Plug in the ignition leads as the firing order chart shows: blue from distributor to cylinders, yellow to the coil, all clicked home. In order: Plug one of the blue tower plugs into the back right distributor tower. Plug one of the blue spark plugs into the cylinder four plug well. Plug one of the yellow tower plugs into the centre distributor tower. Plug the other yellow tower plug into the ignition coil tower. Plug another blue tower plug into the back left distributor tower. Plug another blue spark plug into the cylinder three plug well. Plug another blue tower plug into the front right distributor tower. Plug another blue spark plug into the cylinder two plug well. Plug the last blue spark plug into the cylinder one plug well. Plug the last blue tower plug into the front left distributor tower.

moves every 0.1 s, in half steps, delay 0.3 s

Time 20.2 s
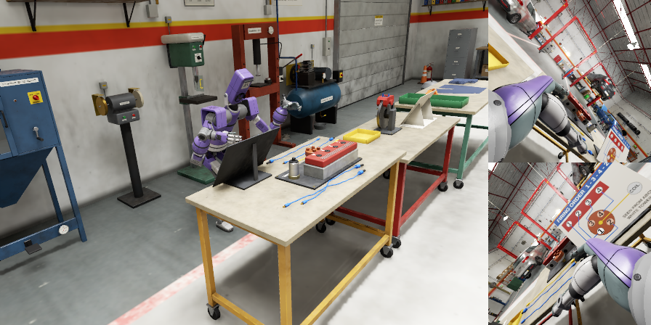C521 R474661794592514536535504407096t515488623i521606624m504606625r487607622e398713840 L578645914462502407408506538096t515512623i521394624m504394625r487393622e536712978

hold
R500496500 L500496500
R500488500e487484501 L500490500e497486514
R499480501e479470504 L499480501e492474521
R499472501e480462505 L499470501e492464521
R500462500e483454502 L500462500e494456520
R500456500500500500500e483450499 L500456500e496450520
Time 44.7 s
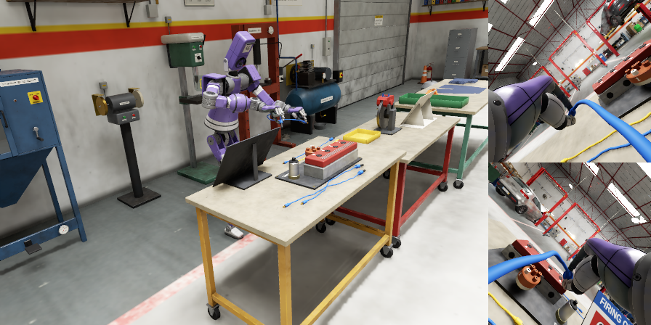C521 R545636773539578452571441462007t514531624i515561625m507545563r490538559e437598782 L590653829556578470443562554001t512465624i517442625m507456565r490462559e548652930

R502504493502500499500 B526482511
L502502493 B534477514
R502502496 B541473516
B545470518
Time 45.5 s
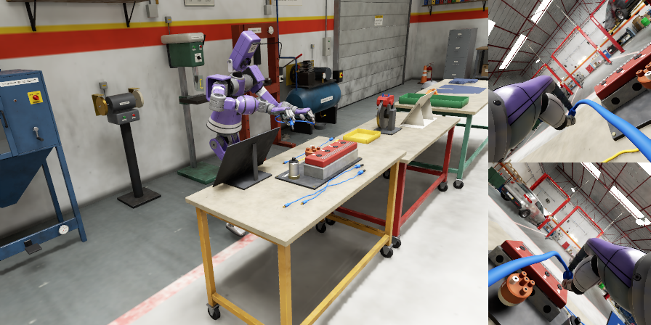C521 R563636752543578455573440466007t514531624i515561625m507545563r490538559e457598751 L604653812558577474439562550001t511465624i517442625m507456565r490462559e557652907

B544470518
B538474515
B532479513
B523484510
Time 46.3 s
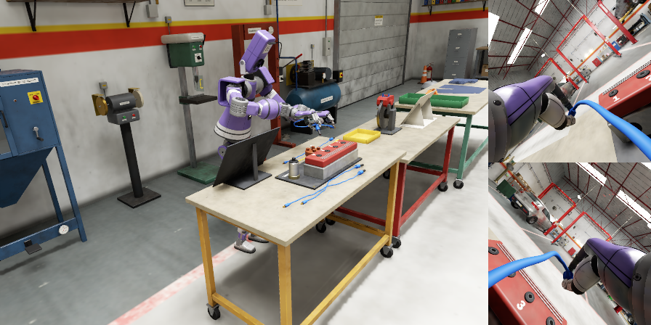C521 R593636724547578459576441473007t514531624i515561625m507545563r490538559e485598715 L628653787560578480435562544001t511465624i517442625m507456565r490462559e570652879

hold
hold
hold
hold
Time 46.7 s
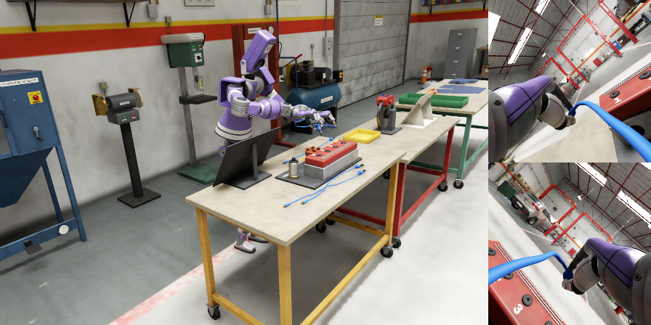C521 R593636724547578459576440474007t514531624i515561625m507545563r490538559e485598715 L628653787560577480435562544001t511465624i517442625m507456565r490462559e570652879

hold
hold
hold
hold
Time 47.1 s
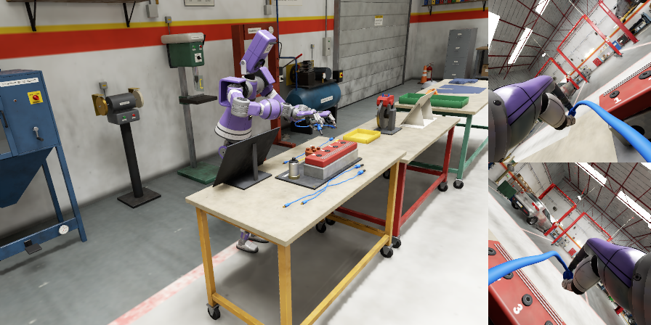C521 R593636723547578459576440474007t514531624i515561625m507545563r490538559e485598715 L628653787560578480435562544001t511465624i517442625m507456565r490462559e570652879

hold
hold
hold
hold
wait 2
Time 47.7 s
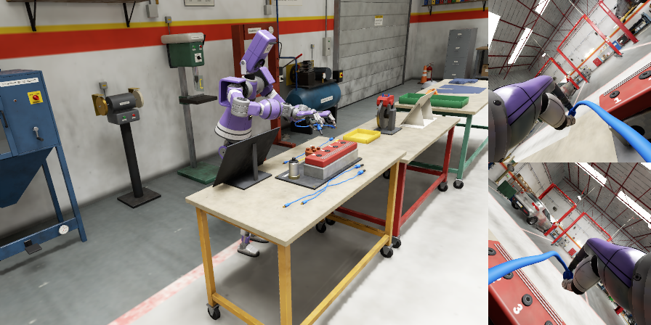C521 R593636723547578459576440474007t514531624i515561625m507545563r490538559e485598715 L628653787560578480435562544001t511465624i517442625m507456565r490462559e570652879

hold
hold
hold
hold
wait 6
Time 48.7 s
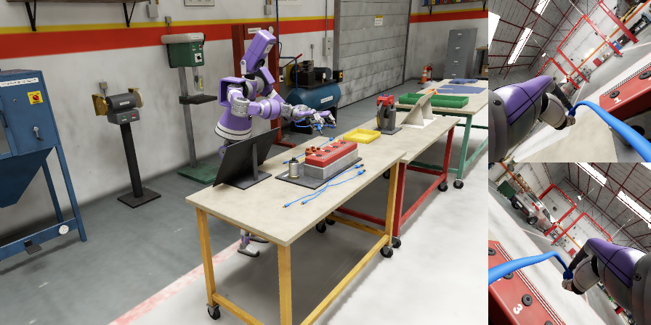C521 R593636723547578459576440474007t514531624i515561625m507545563r490538559e485598715 L628653787560578480435562544001t511465624i517442625m507456565r490462559e570652879

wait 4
R495502496508498502500 L491500489498502508500
R491504489518496504500 L483500478495504516500
R486506483524496507500 L474498466494506522500
R483508482531496510500 L469500460492508527500
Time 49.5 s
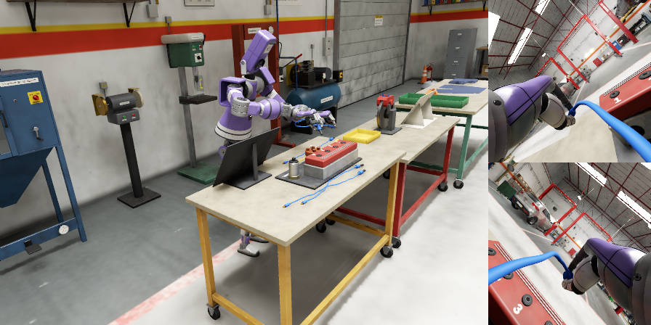C521 R593636724547579460576441473007t514531624i515561625m507545563r490538559e485598715 L628653786559578480434561544001t511465624i517442625m507456565r490462559e570652879

R484508479533494509500 L467500457492508530500
R484508479533494509500 L468500459492508530500
R482510480533494509500 L468500459490508531500e505492468
R482508480534494508500 L467500457490508531500e506490469
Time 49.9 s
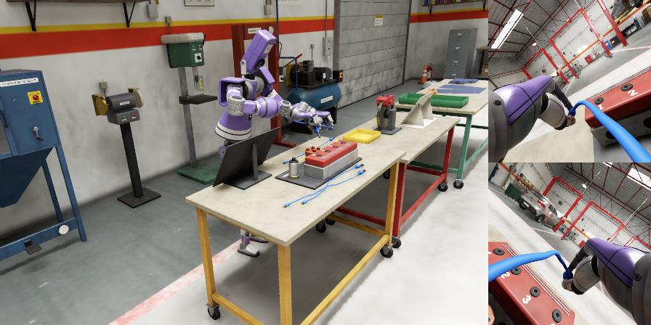C521 R590638721543587478580452465007t514531624i515561625m507545563r490538559e479596714 L621654778543586473426551544001t511465624i517442625m507456565r490462559e570651874

R484510479533494509500 L468500459492508530500e515482473
R484510479533494509500 L468500459492508530500e518478479
R485512481534494508500 L468502459492508530500e522474481
R484510479534494508500 L469502458492508530500e516478480
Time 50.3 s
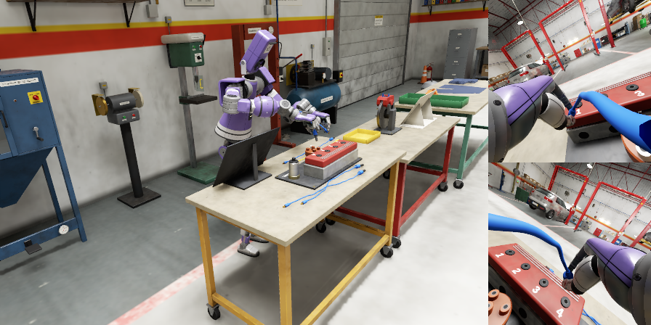C521 R585641716537593506585469458007t514531624i515561625m507545563r490538559e473593714 L612654768518592464418534546001t511465624i517442625m507456565r490462559e571649865

R484512479533494509500 L469502458492508530500
R484512479534494511500 L467502457490510531500
R483512482534494511500 L467502457490510531500
R485510485530494508500 L469502458492508530500
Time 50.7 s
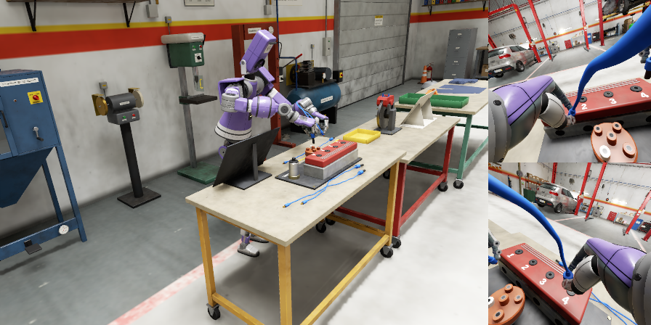C521 R582643713531591528588483456007t514531624i515561625m507545563r490538559e472591714 L605654759497591458415520549001t511465624i517442625m507456565r490462559e574645861

R491506491518496504500 L468510456492508527500
R496502497507498501500 L468522459493506524500
L476532470495504516500
L483538478498502508500
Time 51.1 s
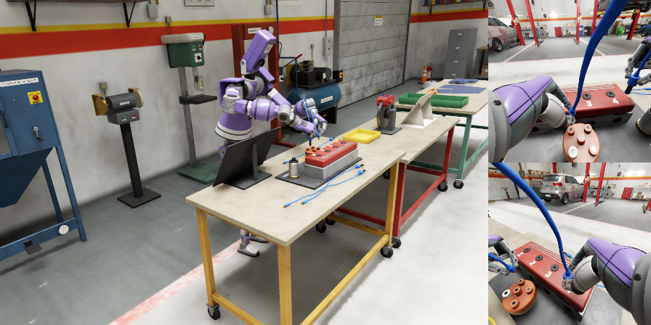C521 R578645710523583550591499458007t514531624i515561625m507545563r490538559e473594714 L596655748471583453416501555001t511465624i517442625m507456565r490462559e571644852

L490532487
L494522494
L498512497
hold
